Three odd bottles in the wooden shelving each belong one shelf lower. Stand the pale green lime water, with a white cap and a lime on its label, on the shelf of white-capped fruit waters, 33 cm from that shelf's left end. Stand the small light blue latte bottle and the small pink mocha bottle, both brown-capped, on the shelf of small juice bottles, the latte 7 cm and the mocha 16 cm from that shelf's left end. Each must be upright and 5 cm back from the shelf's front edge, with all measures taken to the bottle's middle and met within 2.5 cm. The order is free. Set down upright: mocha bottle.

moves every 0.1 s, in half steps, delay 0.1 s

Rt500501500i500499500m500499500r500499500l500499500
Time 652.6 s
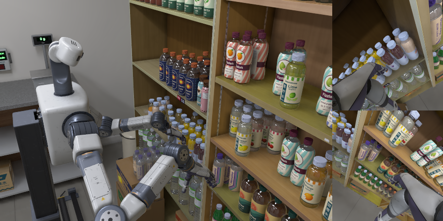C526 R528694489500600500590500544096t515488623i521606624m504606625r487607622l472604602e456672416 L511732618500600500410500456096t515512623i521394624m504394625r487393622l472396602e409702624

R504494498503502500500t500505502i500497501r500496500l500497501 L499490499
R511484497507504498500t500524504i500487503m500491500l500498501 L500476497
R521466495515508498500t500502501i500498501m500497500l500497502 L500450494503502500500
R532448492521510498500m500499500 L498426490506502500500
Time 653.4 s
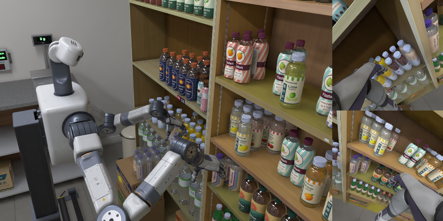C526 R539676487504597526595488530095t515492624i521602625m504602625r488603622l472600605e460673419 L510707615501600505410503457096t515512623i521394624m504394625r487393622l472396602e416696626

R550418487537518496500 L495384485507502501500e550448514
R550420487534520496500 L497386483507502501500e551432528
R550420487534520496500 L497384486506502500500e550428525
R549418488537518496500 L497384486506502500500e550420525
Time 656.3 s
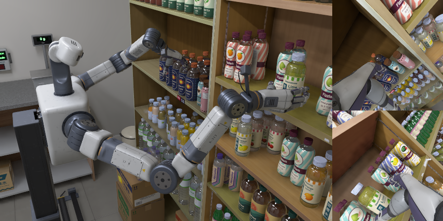C526 R596584479558500581581500442095t515492624i521602626m504602625r488602622l473598606e498652451 L507613604504597523408512464096t515512623i521394624m504394625r487393622l472396602e435611638

R518500525t500505500i500496500m500495500r500495500l500495502
R530500541t500504500i500496500m500495500r500495500l500495501
R537500554t500505500i500496500m500495500r500495500l500495501
R542500561t500505500i500497500m500495500r500495500l499497500
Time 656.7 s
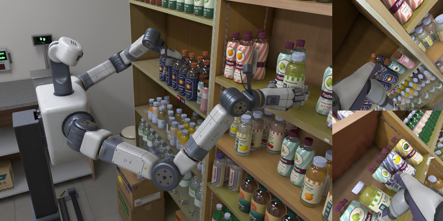C526 R599584483558500581581500442083t515498624i521597626m504596625r488596622l473589609e500651454 L507613603504597523408512464096t515512623i521394624m504394625r487393622l472396602e435611638

R539500558t500505500i500497500m500495500r500495500l499501499
R530500544t500505500i500496500m500495500r500495500l499503498
R519500526t500505500m500495500r500495500l499503498
R510498512t500505500i500497500m500495500r500495500l499503498
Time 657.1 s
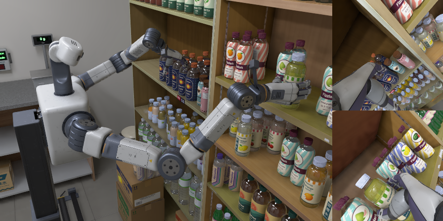C526 R606584494558500581581500442071t515504624i521592626m504589625r488589622l473583611e503648463 L507613604504597523408512464096t515512623i521394624m504394625r487393622l472396602e435611638

Rt500504500i500497500m500495500r500495500l499507498
Rt500504500i500496500m500495500r500495500
Rt500499500m500495500r500495500
Rt500499500i500496500m500499500r500499500
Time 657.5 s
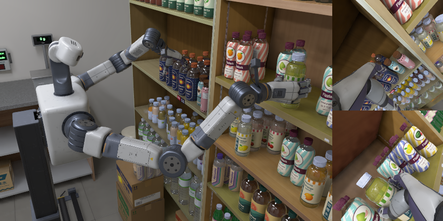C526 R607584496558500581581500442061t515509624i521587626m504583625r488583622l473587610e504647465 L507613604504597523408512464096t515512623i521394624m504394625r487393622l472396602e435611638

Ri500496500r500501500
Ri500496500m500501500r500501500
Ri500496500
Ri500496500
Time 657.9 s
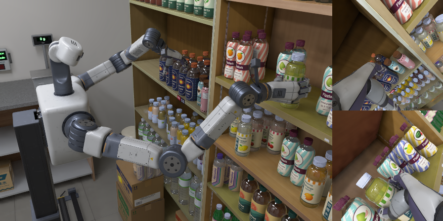C526 R607584496558500581581500442061t515507624i521583626m504583625r488583622l473588610e504647465 L507613604504597523408512464096t515512623i521394624m504394625r487393622l472396602e435611638

R500498500t500501500i500500499
R499486499t501520498i500491499m500495499r500498500
R493472496t503538493i500482497m500490498r500495500l499501500
R474466487500504500500t505547486i500475495m500487497r500494499l499500500
R451468473500506500500t506543487m500486497r500493499e492502471
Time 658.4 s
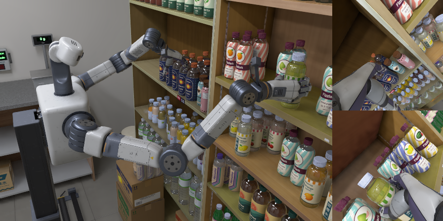C526 R607582496558500581581500442055t513512624i521581625m504582625r487583622l473588609e504646465 L508613604504597523408512464096t515512623i521394624m504394625r487393622l472396602e435611638

R422478458500508500500t507544486i499471494m500482496r500492499e480524448
R405488447500510500500l500499500e472534436
R395500443500512500500m501483496
R402516450500512500500r501493499l500499500
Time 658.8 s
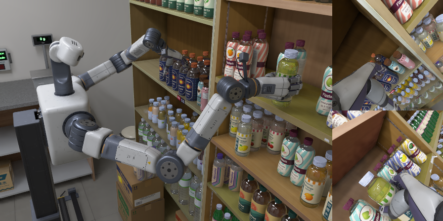C526 R595579488563500578578500437052t515514624i520581625m503581625r487581622l472588610e501649457 L508613604504597523408512464096t515512623i521394624m504394625r487393622l472396602e435611638

R423550472500512500500
R449582493500512500500t504544485l500498500
R474604514500512500500
R488610522500512500500
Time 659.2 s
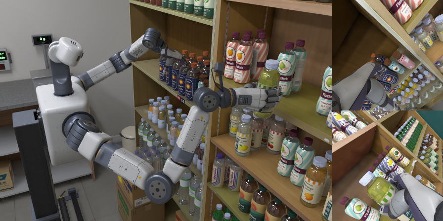C526 R579588481570500572572500430052t516514624i520581625m503581625r487581622l472586610e493662446 L507613603504597523408512464096t515512623i521394624m504394625r487393622l472396602e435611638

R495614526500512500500e458586507
R494612524500512500500e455582513
R494612524500512500500t503544485l500499500e454580520
R494610524500510500500e453578527
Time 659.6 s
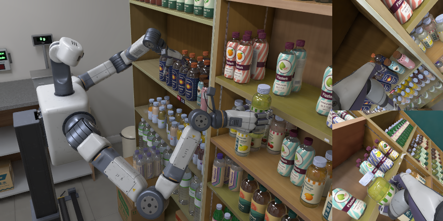C526 R578610485576500565565500424052t516514624i520581625m503581625r487581622l472585610e485679447 L508613604504597523408512464096t515512623i521394624m504394625r487393622l472396602e435611638

R494612527499510501500e450576533
R495612526499512501500e448574539
R494610524500512500500e446570543
R494608524500510500500e444564546
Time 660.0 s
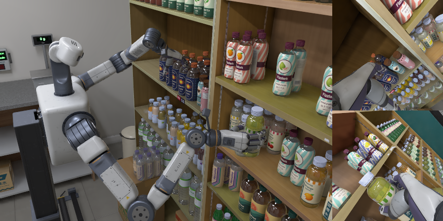C526 R577633489581500559559500419052t515514624i520581625m503581625r487581622l473584610e474694453 L508613604504597523408512464096t515512623i521394624m504394625r487393622l472396602e435611638

R494598524500510500500e448554547
R495584520500510500500e455544543
R495562514
R497538509500504500500
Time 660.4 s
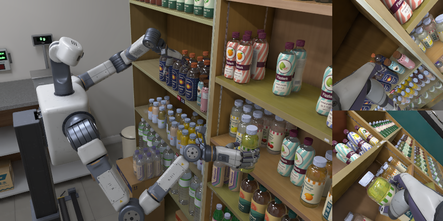C526 R576653493585500553553500415052t515514624i520581625m503581625r487581622l473584610e464706462 L508613604504597523408512464096t515512623i521394624m504394625r487393622l472396602e435611638

R499516504t503544486i501472494l500499500
hold
hold
hold
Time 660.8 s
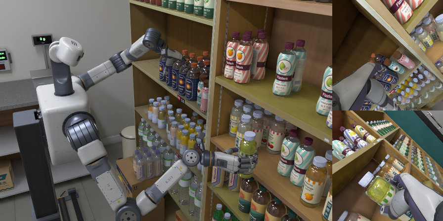C526 R576659494586500552552500414052t514514624i521581625m504581625r487582621l473583610e461708465 L508613604504597523408512464096t515512623i521394624m504394625r487393622l472396602e435611638

hold
R497496500
R496494502
hold
R497496500
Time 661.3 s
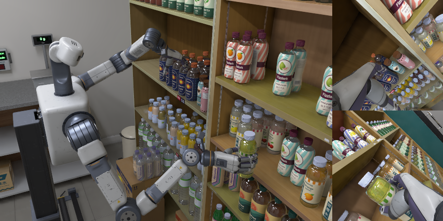C526 R576658494586500552552500414052t513514624i521580625m504581625r487582621l473583610e461708465 L508613604504597523408512464096t515512623i521394624m504394625r487393622l472396602e435611638

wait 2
R510498507500498500500
R526500516499496501500
R548502528499492501500t506544486l500499500
R565506536499490501500e546476512
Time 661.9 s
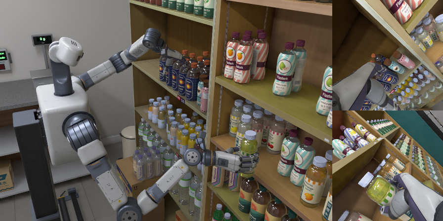C526 R578658496585500553553500415052t513514624i521580625m504581625r487582621l473583610e463707466 L507613603504597523408512464096t515512623i521394624m504394625r487393622l472396602e435611638

R575506543500488500500e553470514
R578506542500488500500
R568506539499488501500
R555508532499490501500
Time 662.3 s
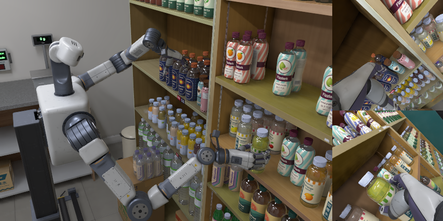C526 R592660504581501559559500419052t514514624i521581625m504581625r487582622l473582610e472702470 L508613604504597523408512464096t515512623i521394624m504394625r487393622l472396602e435611638

R533510520
R517516511500496500500
R506518505
R501516501
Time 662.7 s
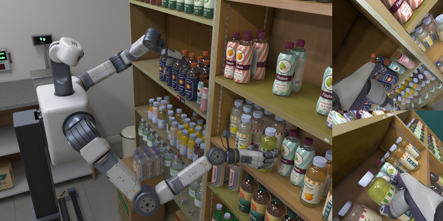C526 R601663509577502563563500423052t515514624i521581625m504581625r487581622l473582610e477699473 L508613604504597523408512464096t515512623i521394624m504394625r487393622l472396602e435611638

R497508500
hold
R499504499
hold
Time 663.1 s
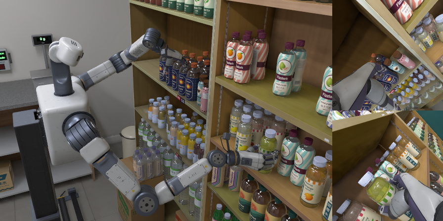C526 R601665509577501564564500423052t515514624i521581625m504581625r488581621l473582610e477699474 L507613604504597523408512464096t515512623i521394624m504394625r487393622l472396602e435611638

hold
Rt501524495i499486498m500492498r500497500 L512502505e496490502
Rt499500500i499500500m500500501r500501500 L526502510e492480500
Rt499498500i500502500m500502500r500503500l500502500 L546504521
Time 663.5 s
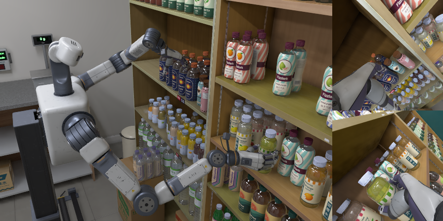C526 R601665509577501564564500423053t516513624i521581625m504580625r488581621l473582610e477699474 L508613604504597523408512464096t515512623i521394624m504394625r487393622l472396602e435610638

Rt500497500i501504500m500504500r500505500l500505500 L563506529
Rt500491499i500510500m500510499r500510500l500507499 L581508537
R500502497t499485499i500515500m500515500r500512500l500510497 L593510540
R490500490499496501500i500508500m500509500r500508500l500506498 L596510543
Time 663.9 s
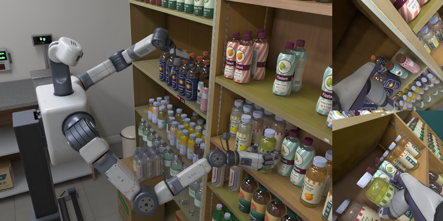C526 R600665509577502563563500423065t516506624i521586625m504586625r488587622l473587609e477699474 L519614610503597523408512464096t515512623i521394624m504394625r487393622l472396602e437609635

R477498481496492504500t499496501m500503500e489492438 L595510542
R456494465490486507500t500502501 L582508538
R440496453488480513500t500504501 L570506530
R433496449486476515500 L552504521
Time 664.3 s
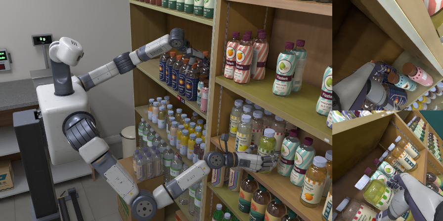C526 R595665504573507568568499427083t515497624i521594625m504595625r488595622l473593607e473696456 L539617619503597523407511464096t515512623i521394624m504394625r487393622l472396602e445608622

R436496451486476515500 L534502513503502497500
R449498464489482512500e471440391 L517500508
R465496479492488509500e479452426 L506500505501500499500
R481498491496492504500
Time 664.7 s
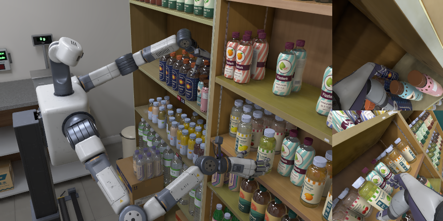C526 R583665496562519576577500437081t515499625i521594625m504595625r488595622l473593607e468686434 L545617622504597524407512465096t515512623i521394624m504394625r487393622l472396602e447608617

R494498497
hold
hold
hold
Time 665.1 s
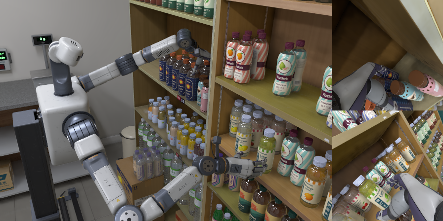C526 R581665495560521577579500439081t515499625i521594625m504595625r488595622l473593607e467685433 L545617622504597524407513464096t515512623i521394624m504394625r487393622l472396602e447608617

hold
R500500500
R501502499
hold
hold
